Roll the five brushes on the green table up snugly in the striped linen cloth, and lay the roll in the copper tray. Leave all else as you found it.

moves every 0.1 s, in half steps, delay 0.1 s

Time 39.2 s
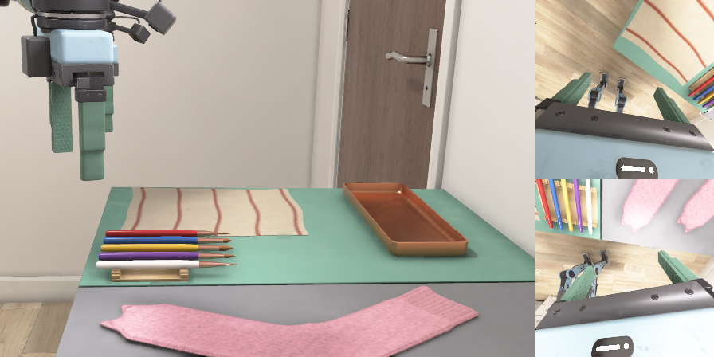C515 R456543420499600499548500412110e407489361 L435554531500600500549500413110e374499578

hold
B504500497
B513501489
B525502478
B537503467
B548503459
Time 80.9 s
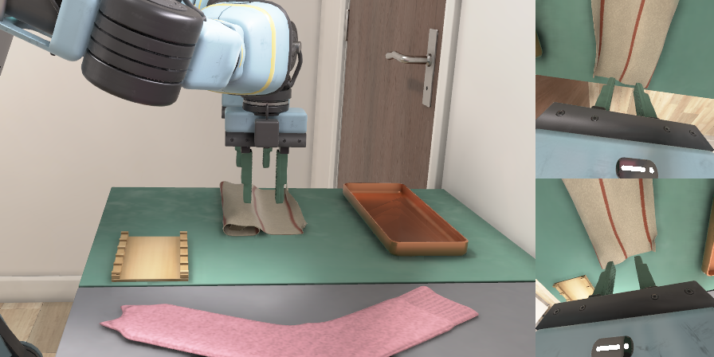C515 R502572492501600500600499507035e473513420 L499572545500600500400500493034e457505608

hold
hold
hold
R495514498 L497512499
R488526499e499506498 L493524499
R486532499 L491532500
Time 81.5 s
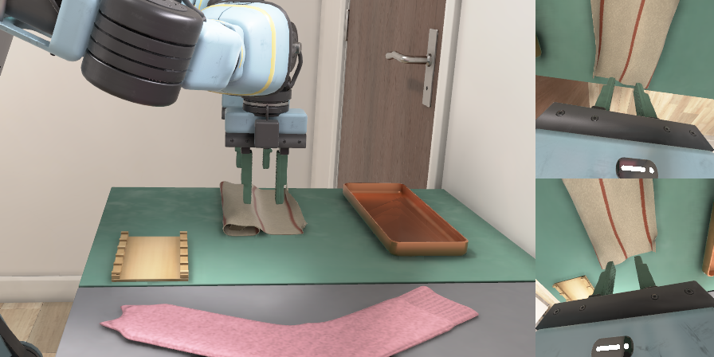C515 R502573492501600500600499507035e473513420 L499573545500600500400500493034e457505608

R488530499 L493530499
R493530499 L496528500
R497526499 L497526499
R500522500 L500522500
R500516500500500500480 L500516500500500500480
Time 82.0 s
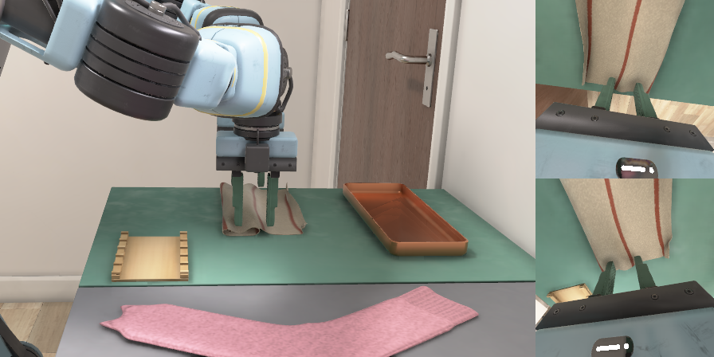C515 R499582491501600500600499507035e472517420 L497581545500600500400500493034e456510607

R500508500
R497502499500500500490 L497502499500500500490
R497502499500500500493 L497502499500500500493
R497504499500500500492 L498502501500500500491
R500502500 L500502500500500500491
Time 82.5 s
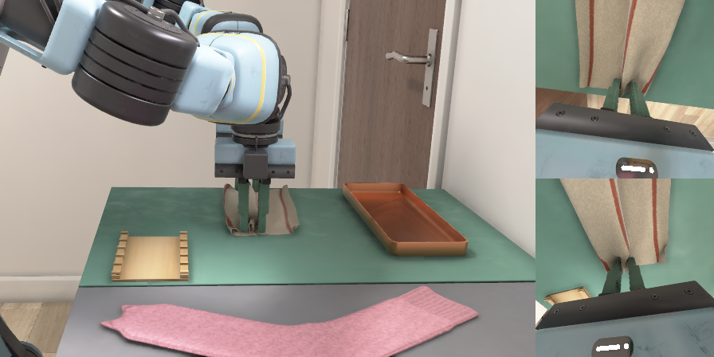C515 R499583492500600500600500507007e471518420 L497583544500600500400500493018e455511607

R502502499498500501495 L501502502502500499495
L503500501
R504502498
R504498498 L503496501500500500500
R502492499 L503492501
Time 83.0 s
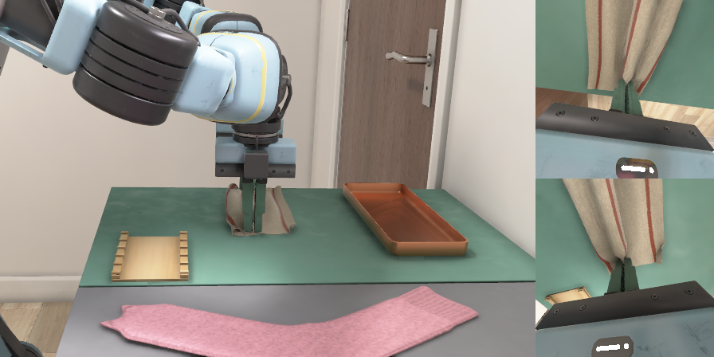C515 R499583492500600500600500507003e471518421 L497583544500600500400500493003e456511607

R501480497 L501478502
R500470500 L501468502e503478505
R500476500 L500476500e504480503
hold
hold
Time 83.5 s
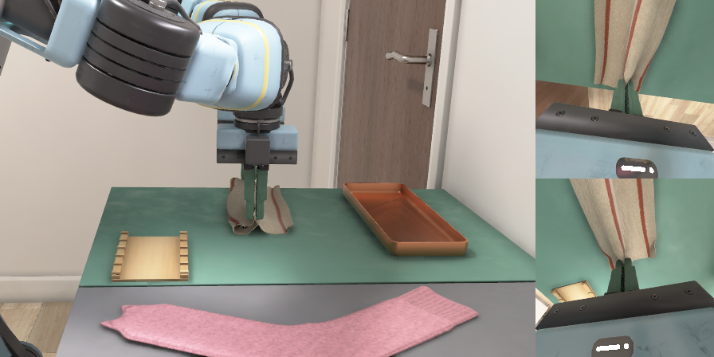C515 R500578492500600500600500507003e472515420 L497578545500600500400500493003e456507608

hold
hold
hold
R505482502 L505482502
R513460502502500499500 L512464501
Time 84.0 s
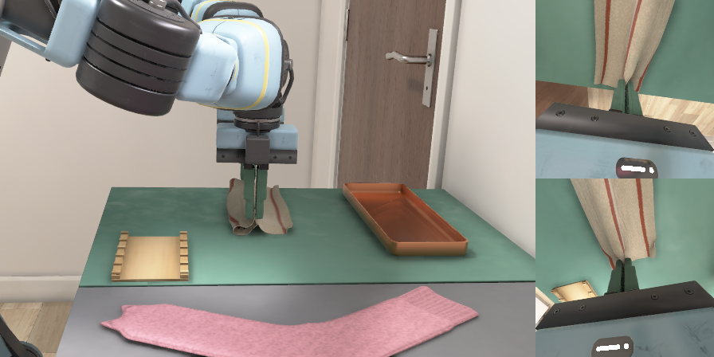C515 R499578491500600500600500507003e472515420 L497578544500600500400500493003e456507608

R531440499502500492500 L529442498500498491500
R551434493502498483500 L545436494502498483500
R573452484502498478500 L565452486502498478500
R590480477502498478500 L581480477504498478500
R599496474502496478500e505486497 L591494471504496478500
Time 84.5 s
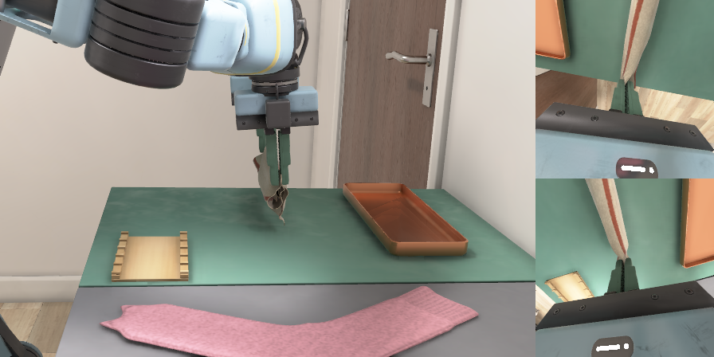C515 R510565490511599501599489508003e474508419 L507565543511599501401511492003e459501606

R601498473501496477500e504486500 L593496470501496477500e524492444
R599498474501498477500e504492503 L592500473501498477500
R598498479503498476500e502498508 L594500477503498476500
R597510486503496476500e504506520 L592512485503496476500
R600516496503496476500e506508533 L593518495503496476500
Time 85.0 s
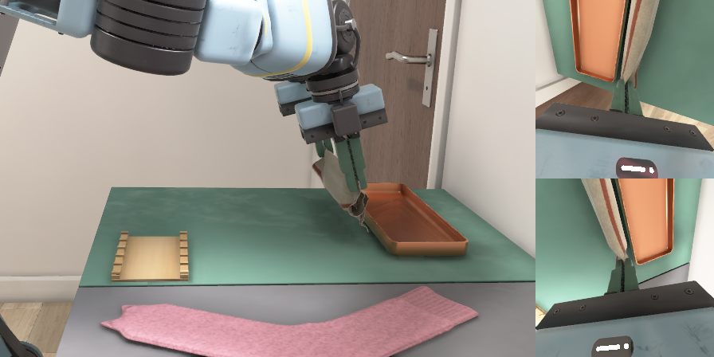C515 R537564483530595503595470510003e475506419 L532564536530595504405530490003e465500591

R596532505501496477500e509516545 L590532506501498477500
R590538511502498478500e508520557 L585536511502498478500
R572530511501498486500 L571528510501498486500
R554518507 L556518506
R535514506 L537516505
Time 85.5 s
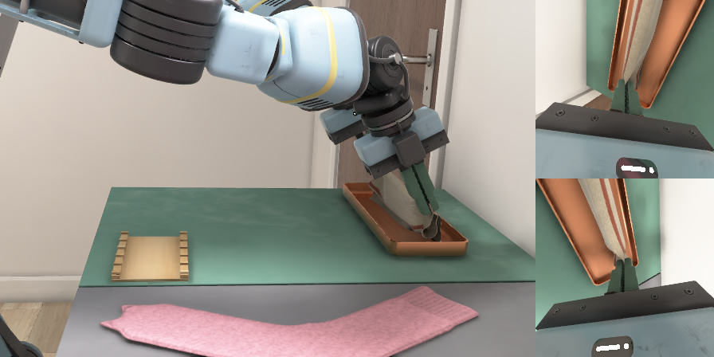C515 R562571484547588506587453512003e477509433 L555570537547588506413547488003e466505574

R519514506 L521514505
R491510500 L491510500
R464506497 L463508495
R453512493 L454514495
R457524496 L456524494
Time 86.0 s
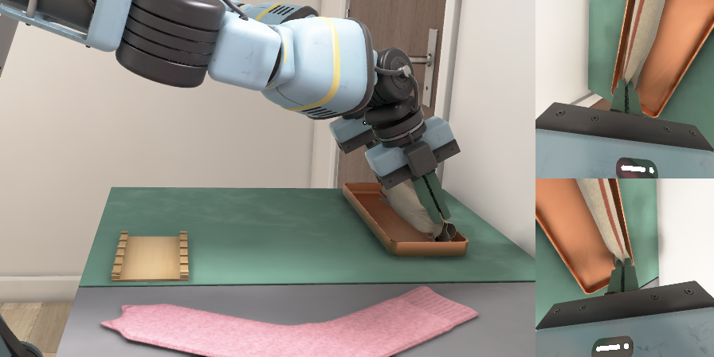C515 R563574484548588506587452512003e477511435 L556574537548588507413548488003e466507571

R471528497 L469528496
R485524497 L486522499
R493514499 L496512500
L497506499
hold
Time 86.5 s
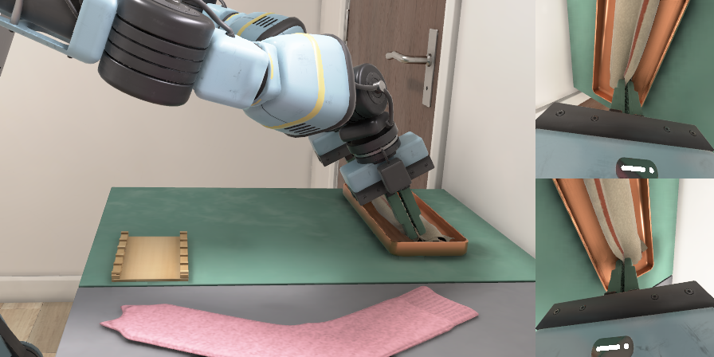C515 R556580483547588506587452512003e475514429 L549579536547588506413548488003e464510578

hold
hold
R502498499500500500510 L500498500500500500510
L500496500
R500496500
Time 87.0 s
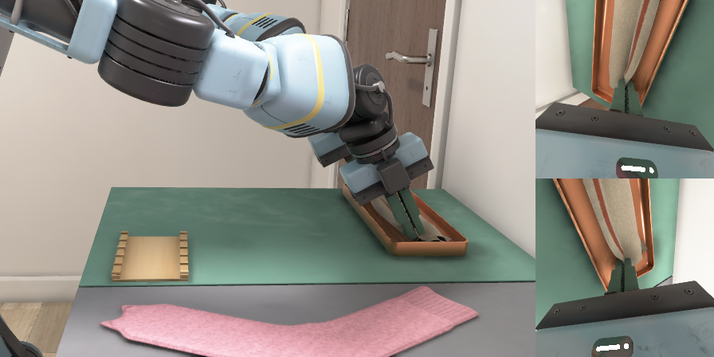C515 R556580483547588506587452512006e475514429 L549579536547588506413548488007e464510578

R500494500 L500494500
R500484500 L500486500
R497472499500500500507 L498472501500500500507e504480512
R496456500 L496456500e505470518
R487444498501500502514 L487444498499500503513e506466524
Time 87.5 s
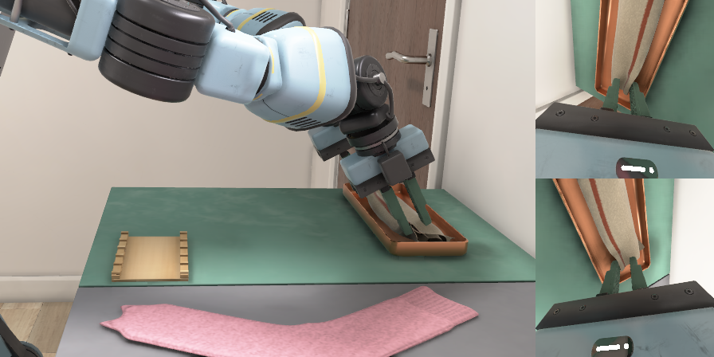C515 R556576483547588506587452512020e475513428 L549576536547588506413548488020e465508579

R449440493499500514500e502464462 L451440493499500514500e502464538
R410440489495500528514e499460455 L410438489496500527514e498462547
R392438485496500534500e494462455 L391436488496500534500e497462545
R390442486495500537513e495468462 L390440486495500537514
R412454488495500537500 L412454488495500537500
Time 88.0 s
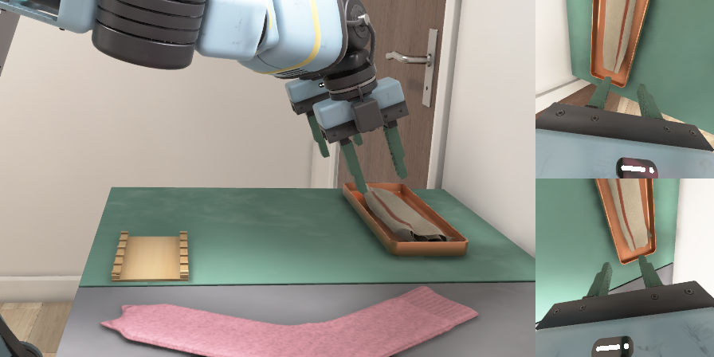C515 R540560481533594505594467513047e475504418 L533559534533594504406533487046e465498590

R439468492496500534500 L439468492496500534500
R468486495496500522500 L468484495499500523500
R488496499499500510500
hold
hold
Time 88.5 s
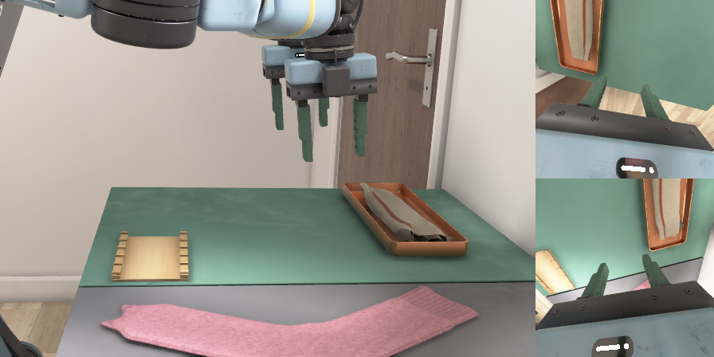C515 R525552479510599501599490513060e475500416 L518552532510599502401510487060e465495591

hold
L500500500
hold
hold
hold
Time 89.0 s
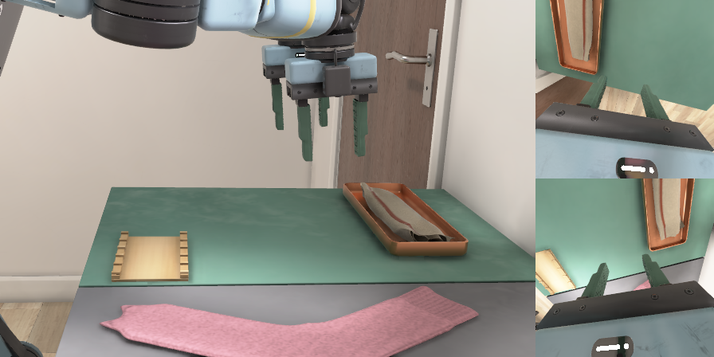C515 R525552479510599501599490513060e475500416 L518552532510600502401510487060e465495591

hold
hold
hold
hold
hold
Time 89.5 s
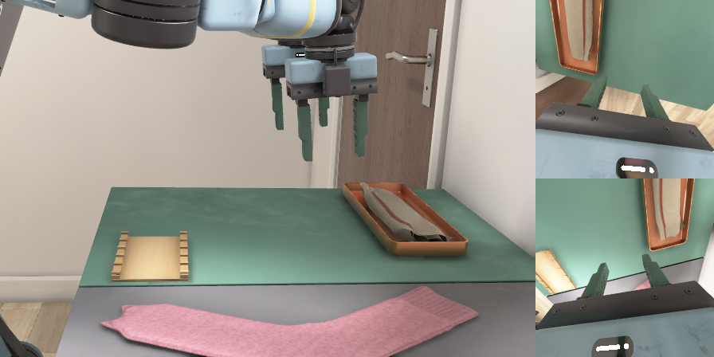C515 R525552479510599501599490513060e475500416 L518552532510600502401510487060e465495591

done
